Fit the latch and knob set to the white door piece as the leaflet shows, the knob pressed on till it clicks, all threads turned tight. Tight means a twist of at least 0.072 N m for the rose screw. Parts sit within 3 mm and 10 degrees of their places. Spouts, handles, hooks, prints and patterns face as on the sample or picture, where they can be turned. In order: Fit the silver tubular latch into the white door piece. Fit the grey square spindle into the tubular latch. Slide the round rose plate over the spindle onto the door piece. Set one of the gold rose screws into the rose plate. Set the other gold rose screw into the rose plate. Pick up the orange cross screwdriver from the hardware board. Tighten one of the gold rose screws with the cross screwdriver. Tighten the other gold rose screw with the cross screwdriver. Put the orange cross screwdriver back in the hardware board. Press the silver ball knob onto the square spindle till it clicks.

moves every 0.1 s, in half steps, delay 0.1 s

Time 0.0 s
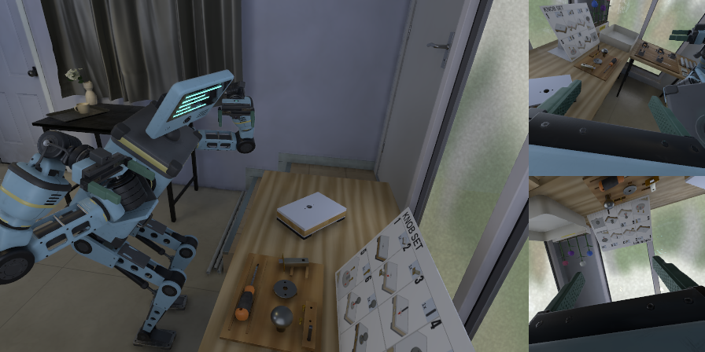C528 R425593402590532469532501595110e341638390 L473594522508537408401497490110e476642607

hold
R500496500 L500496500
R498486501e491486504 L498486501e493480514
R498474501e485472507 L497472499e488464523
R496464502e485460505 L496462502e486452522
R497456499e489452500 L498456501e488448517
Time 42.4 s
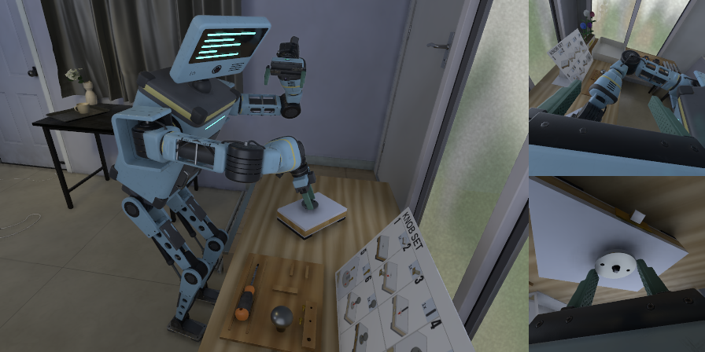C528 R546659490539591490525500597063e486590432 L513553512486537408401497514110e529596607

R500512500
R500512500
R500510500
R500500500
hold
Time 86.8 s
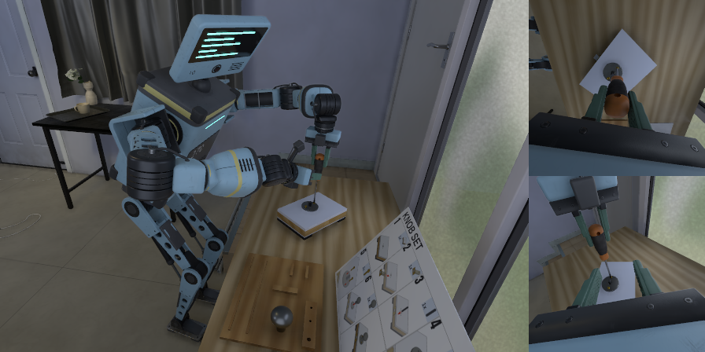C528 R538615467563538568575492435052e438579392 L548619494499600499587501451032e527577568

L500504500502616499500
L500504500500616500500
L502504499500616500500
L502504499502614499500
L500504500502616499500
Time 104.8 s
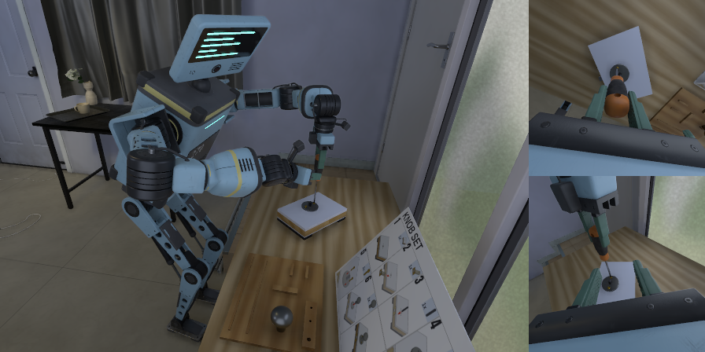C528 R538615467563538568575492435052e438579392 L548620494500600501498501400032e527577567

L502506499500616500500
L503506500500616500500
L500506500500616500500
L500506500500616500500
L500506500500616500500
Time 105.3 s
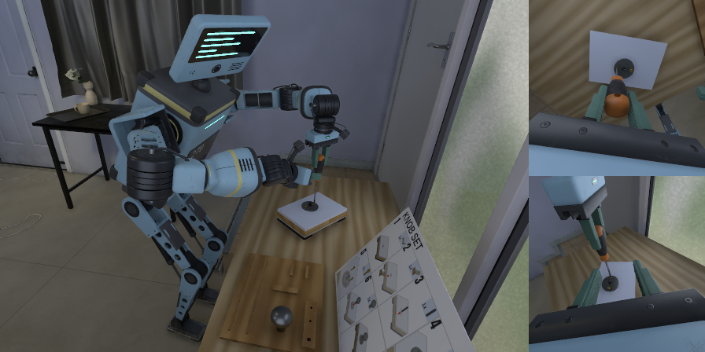C528 R538615467563538568575492435052e438579392 L548620494501600501410501456032e527578567

L500506500500616500500
L500506500500618500500
L500506500500618500500
L500506500498616501500
L500506500498616501500
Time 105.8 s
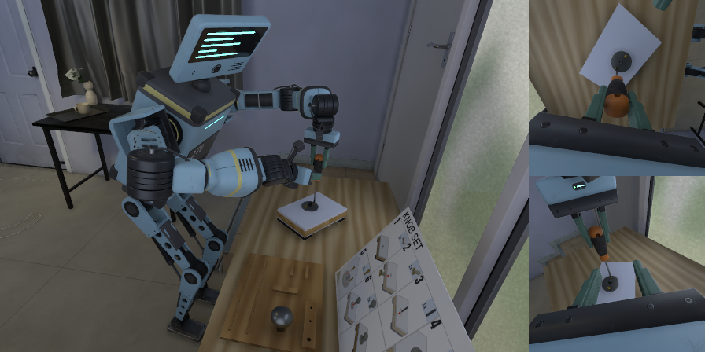C528 R538615467563538568575492435052e438579392 L547620494502600500420501560032e527579568

L500506500498616501500
L500506500498608501500
L500506500500568500500
L499506498500524500500
hold
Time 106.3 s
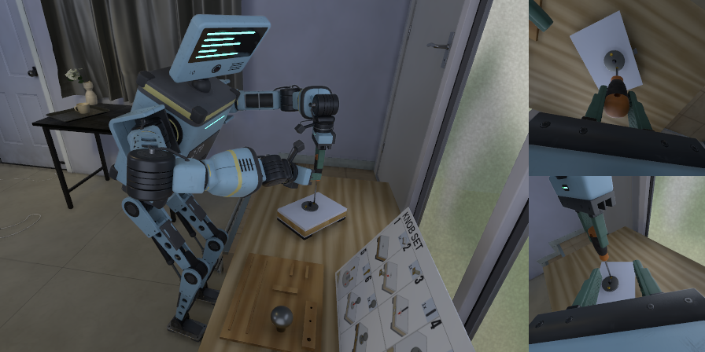C528 R538615467563538568575492435052e438579392 L548620494501600499501501600032e527580568

L499506498498502501500
hold
L500498497
L500492497498494501500
L499490498498452501500
L499492498498408501500
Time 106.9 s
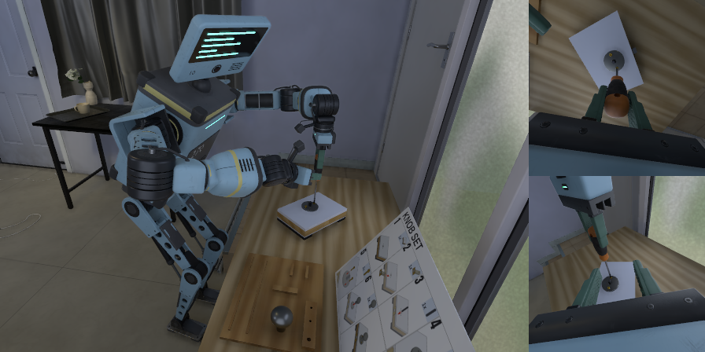C528 R538615467563538568575492435052e438579392 L548619494501600499495501600032e527579568

L500498500500388500500
L502500499502386499500
L502500499500386500500
L502500499500384500500
L500500500500386500500e499492498
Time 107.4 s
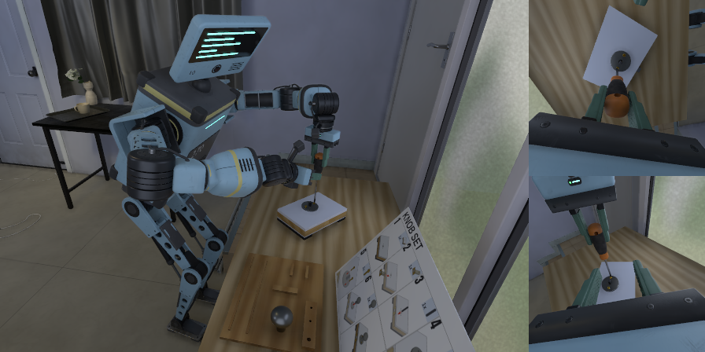C528 R538615467563538568575492435052e438579392 L548619494501600499411501545032e527578567

L500500500500386500500
L501500502500384500500
L500498500500386500500
L500500500502386499500
L503500500502384499500
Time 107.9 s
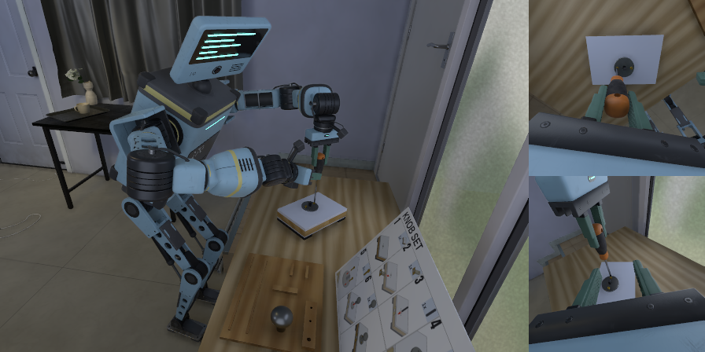C528 R538615467563538568575492435052e438579392 L548619494501600501418501442032e527577567

L503500500500384500500
L501500502500386500500
L500500503500386500500
L498500501500384500500
L500500500500386500500
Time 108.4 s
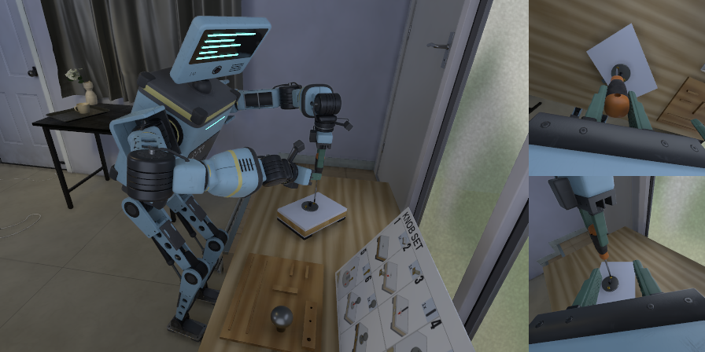C528 R538615467563538568575492435052e438579392 L548619494500600501503501400032e526576567

L500500500500386500500
L500500503500386500500e501490504
L498500501500394500500
L498498501500432500500
hold
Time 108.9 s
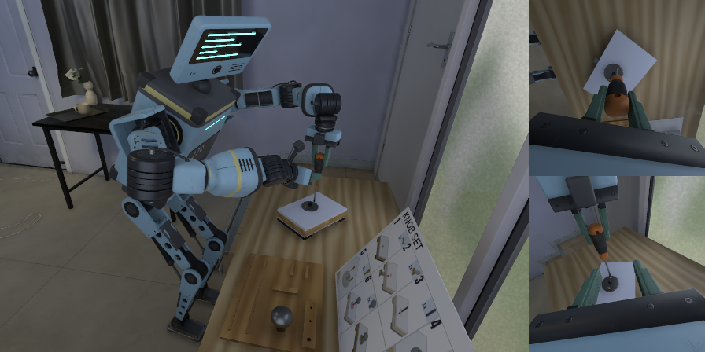C528 R538615467563538568575492435052e438579392 L548619494499600500591501459032e526574568

L500500500
L500500500500500500500
L500500500
L500502500
L500508500
L500514500500508500500
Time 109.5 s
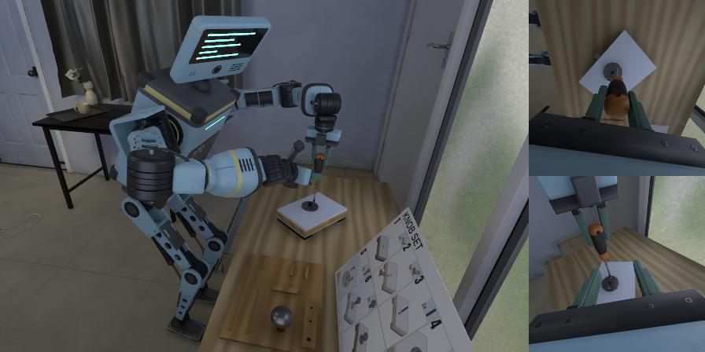C528 R538615467563538568575492435052e438579392 L548619494499600500593501463032e526574568

L500510500501548502500
L500508500503590500500
L500508500503610500500
L500508500501616502500
L501508502501618502500
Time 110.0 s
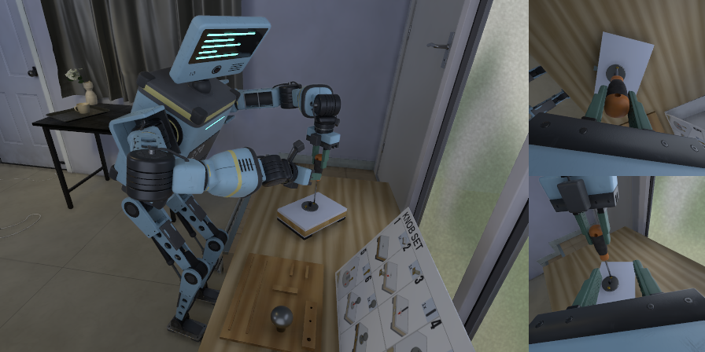C528 R538615467563538568575492435052e438579392 L548620494499600501541501409032e527576567

L500508500503616500500
L502508499502616499500
L502506499502616499500
L503506500500616500500
L502500499500500500500
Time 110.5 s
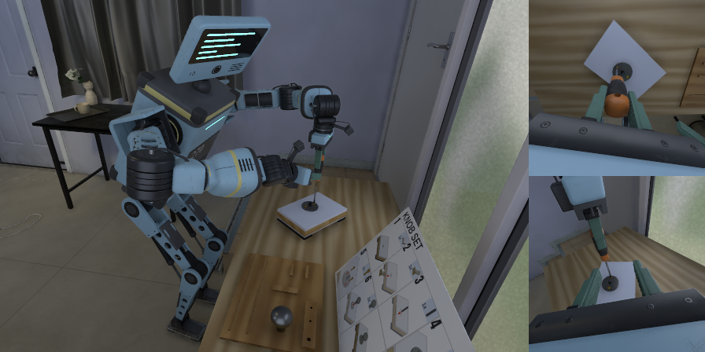C528 R538615467563538568575492435052e438579392 L548620494500600501438501421032e527577567

hold
L500500500
hold
hold
hold
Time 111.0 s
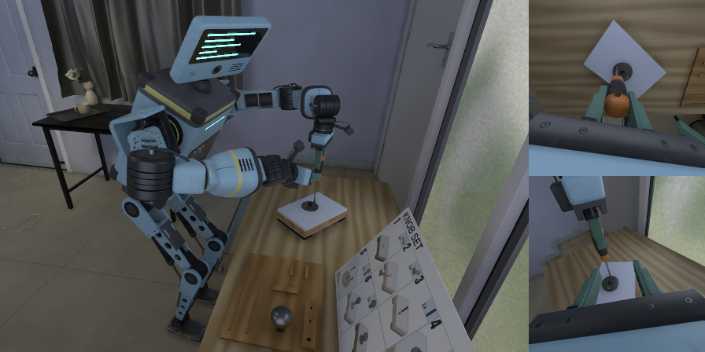C528 R538615467563538568575492435052e438579392 L548620494500600501456501410032e527577567

L503502500
L503504500
L501506502499508498500
L501506502500518497500
L503506500502522499500
L502506499502522499500
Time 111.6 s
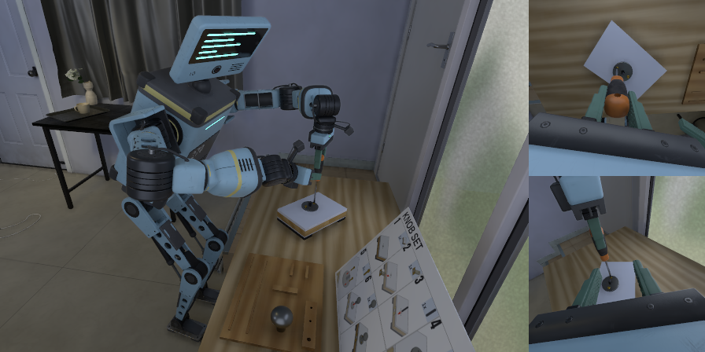C528 R538615467563538568575492435052e438579392 L548620494500600501450501413032e527577567

L500506500500514497500
hold
L503506500
hold
L503504500
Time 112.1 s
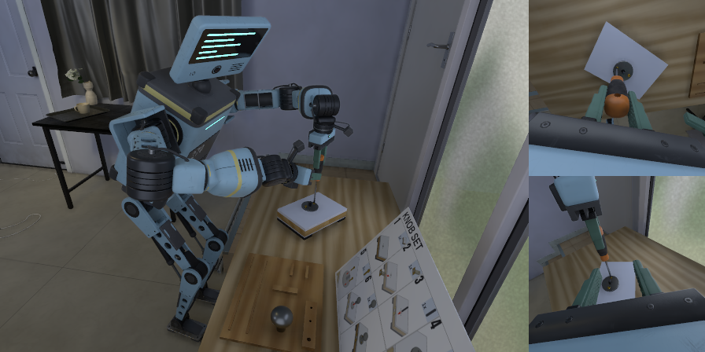C528 R538615467563538568575492435052e438579392 L548620494500600501442501418032e527577567

L501494502499500498500
L498482501499498498500
L497474500
L492476496500494500500
L488482491500460500500
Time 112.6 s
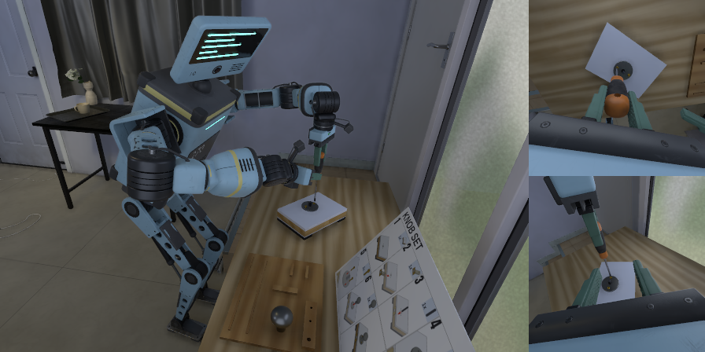C528 R538615467563538568575492435052e438579392 L547616494501600501444501417032e526575567

L485486487500424500500
L483490485500408500500
L482492484500406500500
L479498483500406500500
L479502483500404500500
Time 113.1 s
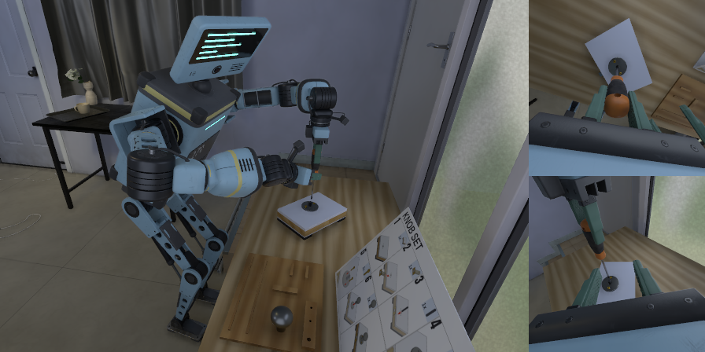C528 R538615467563538568575492435052e438579392 L543613490500600501514501401032e525573564

L483508485500404500500
L490512490500406500500
L493516495500406500500
L495518497500410500500
L496512498500444500500
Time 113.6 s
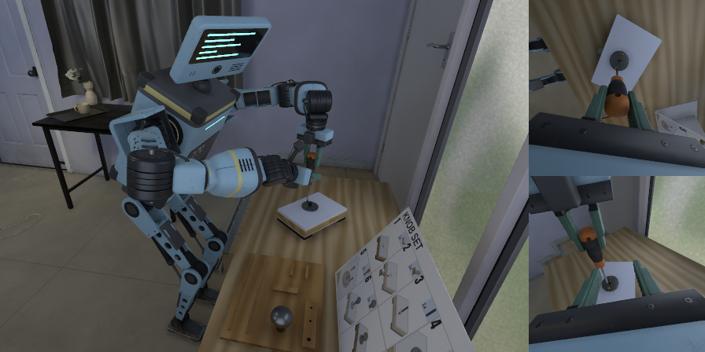C528 R538615467563538568575492435052e438579392 L539616487500600501586500449032e524573562

hold
hold
L501500502500500500500
hold
L500510500
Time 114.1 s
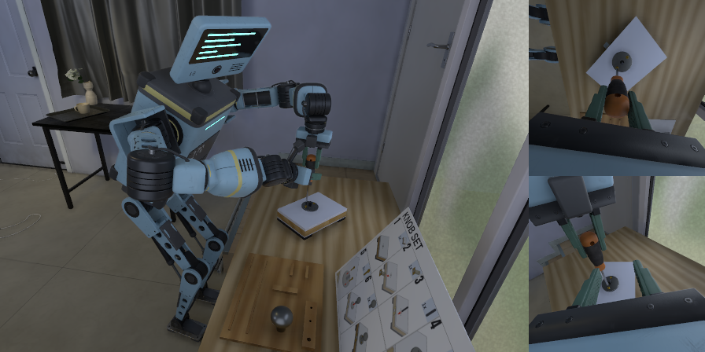C528 R538615467563538568575492435052e438579392 L539618487500600501593500464032e524574562

L500518500500508500500
L500514500500548500500
L500508500500590500500
L500508500500610500500
L501508502500616500500
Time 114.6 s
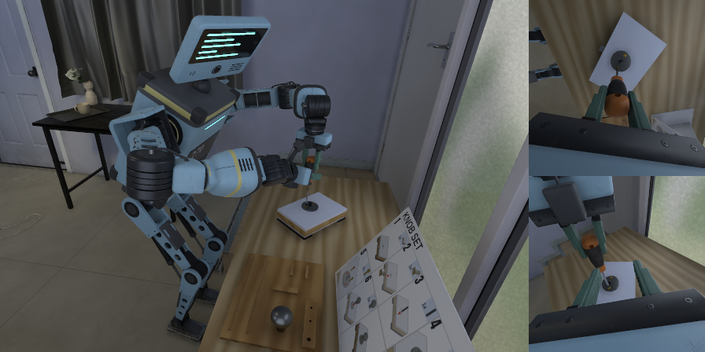C528 R538615467563538568575492435052e438579392 L539619487500600501568500426032e525575562

L501506502500614500500
L500506500500614500500
L500506500500616500500
L500506500500618500500
L501506502500618500500
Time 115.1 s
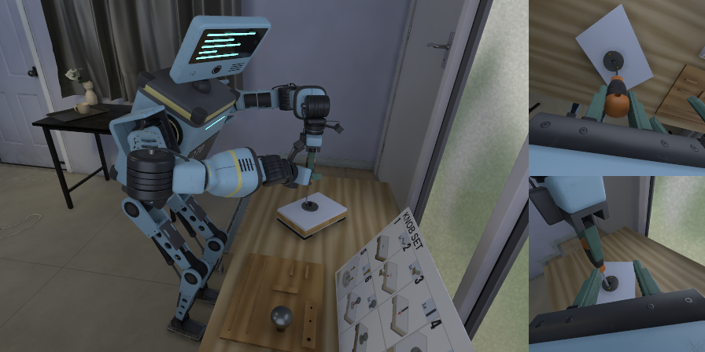C528 R538615467563538568575492435052e438579392 L539619487500600500478500403032e525577563

L501506502500616500500
L501506502500616500500
L501506502500616500500
L501508502500614500500
L503508500500616500500
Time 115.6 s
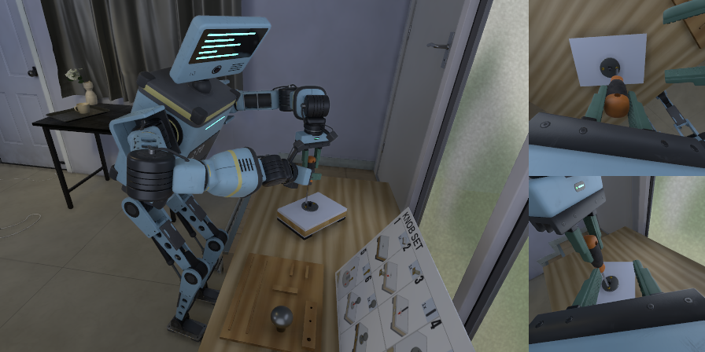C528 R538615467563538568575492435052e438579392 L539619488501600499401501486032e526578563

L503508500500616500500
L502508499500616500500
L502508499500614500500
L502508499500614500500
L502508499500616500500
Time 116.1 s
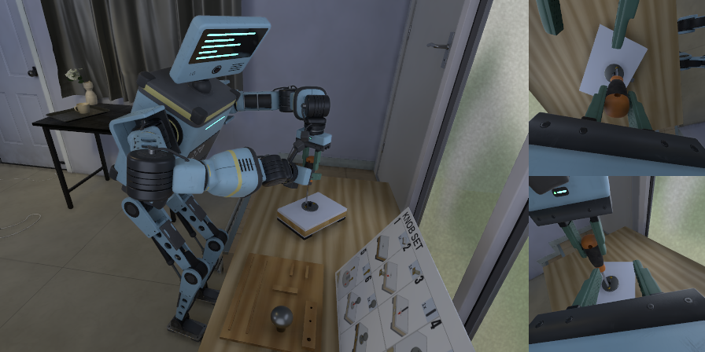C528 R538615467563538568575492435052e438579392 L539619488500600499441501581032e526579563

L502508499500616500500
L502508499500616500500
L502508499500608500500
L500508500500568500500
hold
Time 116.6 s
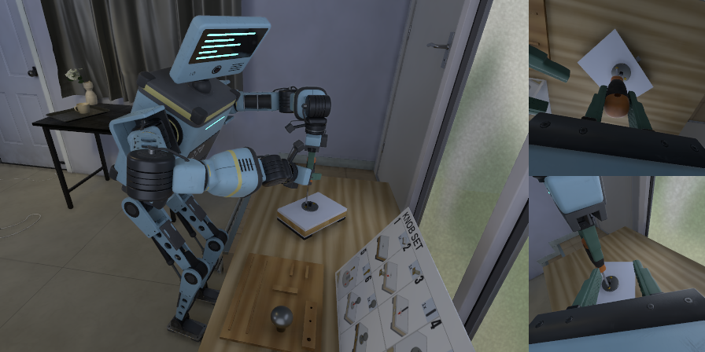C528 R538615467563538568575492435052e438579392 L539619487499600499538501593032e526580563

L502508499500504500500
hold
hold
L500498500
L500492500500492500500
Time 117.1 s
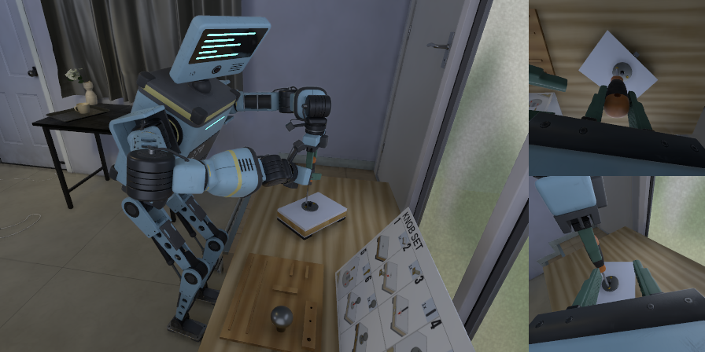C528 R538615467563538568575492435052e438579392 L539619487499600500542501591032e526580562

L501490502500452500500
L500494500500408500500
L500496500500390500500
L500498500500388500500
L500500500500386500500
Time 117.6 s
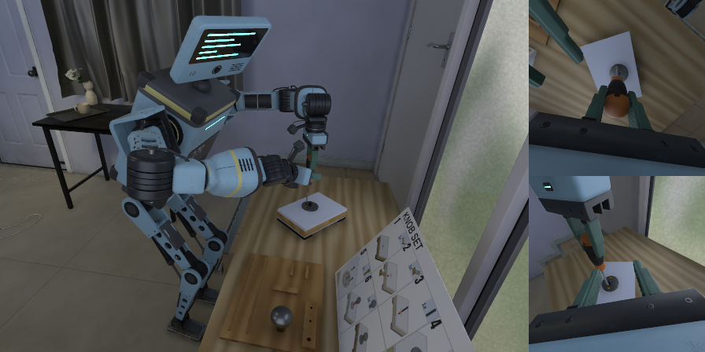C528 R538615467563538568575492435052e438579392 L539618488500600499476501597032e525579563

L498500501500386500500e500488503
L498500501500386500500
L500500500500384500500
L500502500500386500500
L500500500500388500500
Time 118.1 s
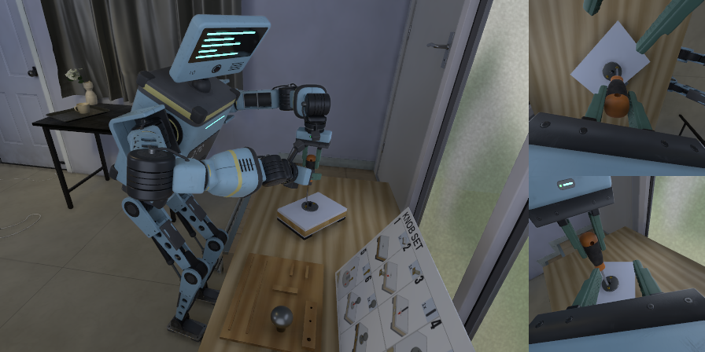C528 R538615467563538568575492435052e438579392 L539618488500600499401501513032e525577563

L500500500500386500500
L500500500500386500500
L499500498500386500500
L499500498500386500500
L499500498500386500500
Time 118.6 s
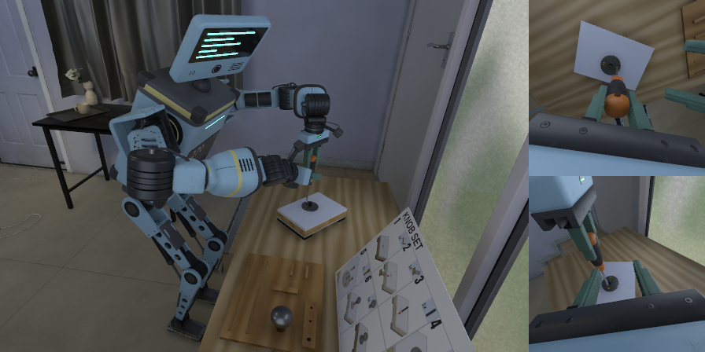C528 R538615467563538568575492435052e438579392 L539618487501600500442500418032e525576563

L500500500501386502500
L500498500501384502500
L500498500500384500500
L500500500502384499500
L500500500500386500500
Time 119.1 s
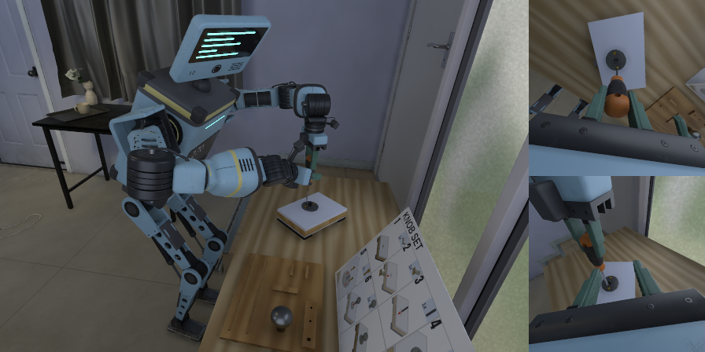C528 R538615467563538568575492435052e438579392 L539618488500600501546501411032e525574563

L500500497500386500500e498488501
L502500499500394500500
L500500500500434500500
L501500502500478500500
L501500502500496500500
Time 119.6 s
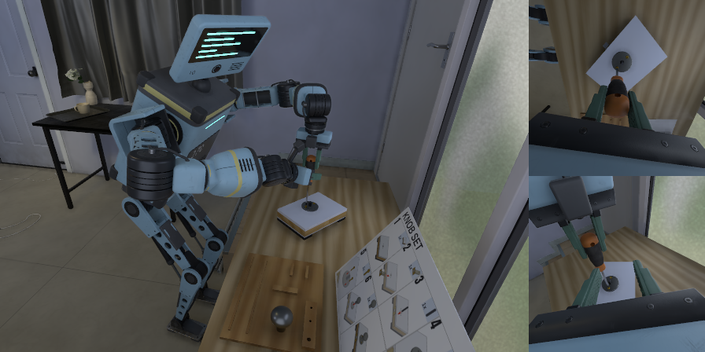C528 R538615467563538568575492435052e438579392 L539618487500600500593500464032e524573563

hold
hold
L499500498
L499502498
L500508500
L500512500500508500500
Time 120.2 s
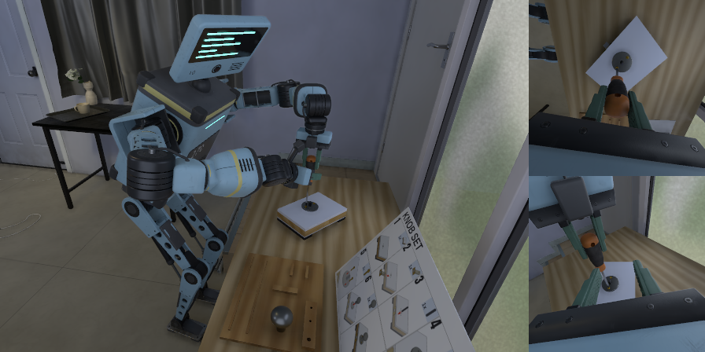C528 R538615467563538568575492435052e438579392 L539619487500600500593500464032e524573563

L500510500500548500500
L500506500500592500500
L500506500500612500500
L500506500500614500500
L500506500500616500500
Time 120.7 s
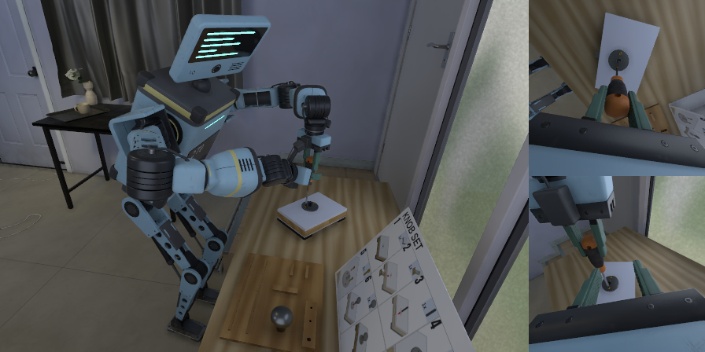C528 R538615467563538568575492435052e438579392 L539619487500600501541501409032e525575563

L500506500500616500500
L498506501500616500500
L498506501500616500500
L501506502500616500500
L501506502500616500500
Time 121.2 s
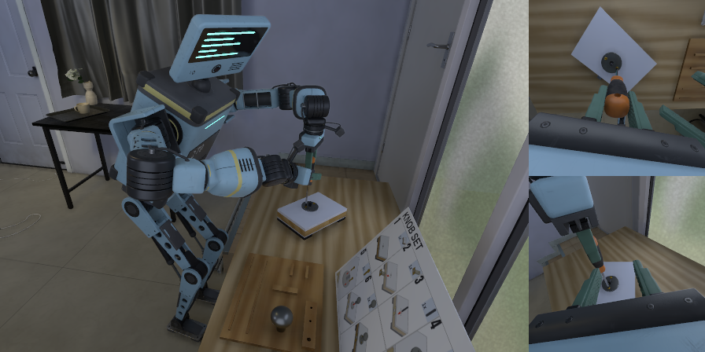C528 R538615467563538568575492435052e438579392 L539619487501600500438501422032e525576563

L501506502500616500500
L501506502500616500500
L501506502500616500500
L501508502500614500500
L503508500500616500500
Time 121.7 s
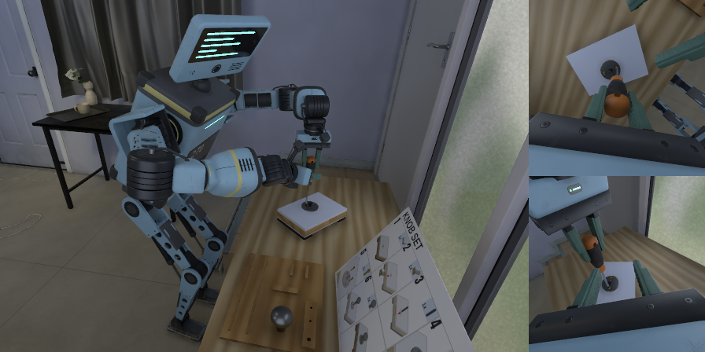C528 R538615467563538568575492435052e438579392 L539619488501600499402501518032e526578563

L503508500500616500500
L502508499500616500500
L502508499500616500500
L502508499500616500500
L502508499500616500500
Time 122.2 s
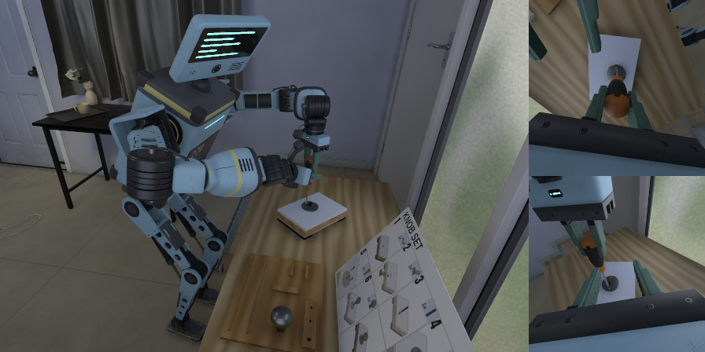C528 R538615467563538568575492435052e438579392 L539619488500600499470501596032e526579563

L502508499500616500500
L500508500500606500500
L500508500500566500500
L500508500500526500500
hold
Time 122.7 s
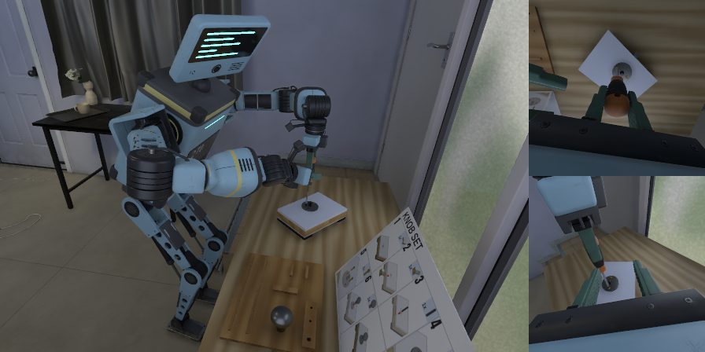C528 R538615467563538568575492435052e438579392 L539620487500600500542501591032e525579563

hold
L500498500
L500492500500492500500
L500490500500452500500
L500494500500410500500
L500498500500390500500
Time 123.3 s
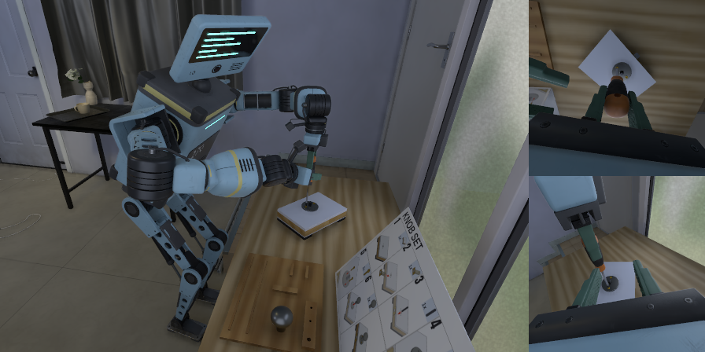C528 R538615467563538568575492435052e438579392 L539618487500600499518501598032e525578563

L501500502500386500500
L500500503500384500500
L498498501500388500500
L499498498500386500500
L499500498500386500500
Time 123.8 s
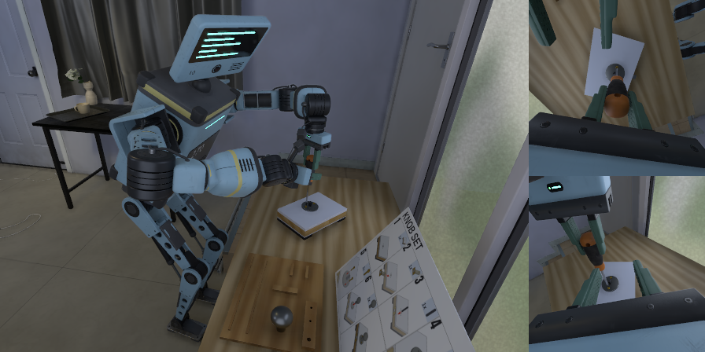C528 R538615467563538568575492435052e438579392 L539618488500600499422501563032e525578563

L500500500500384500500
L500500500500386500500e498486501
L500500500500386500500
L498500501500386500500
L500500500500384500500
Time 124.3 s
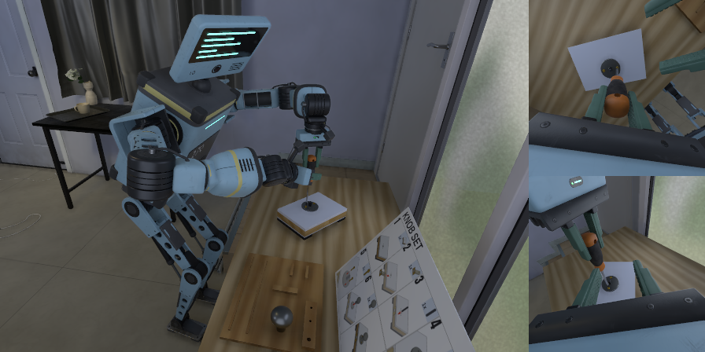C528 R538615467563538568575492435052e438579392 L539618488500600500408500460032e525575563

L500500500502386499500
L499500498502386499500
L499500498500386500500
L499500498500386500500
L502500499500386500500
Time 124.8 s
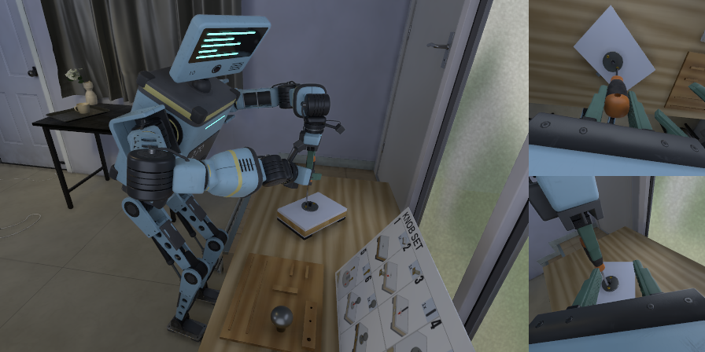C528 R538615467563538568575492435052e438579392 L539618487500600501493501400032e525574563

L502500499500386500500
L500500500500386500500
L500500500500386500500
L500498500500394500500
L501498502500434500500
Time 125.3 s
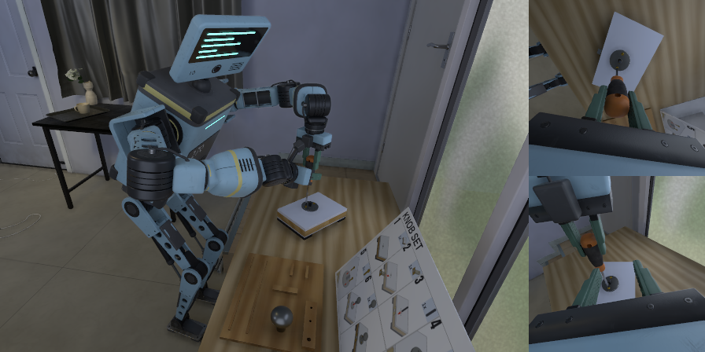C528 R538615467563538568575492435052e438579392 L539618487500600501579501438032e524573563

L500500500500476500500
hold
hold
L500508500
L500514500500508500500
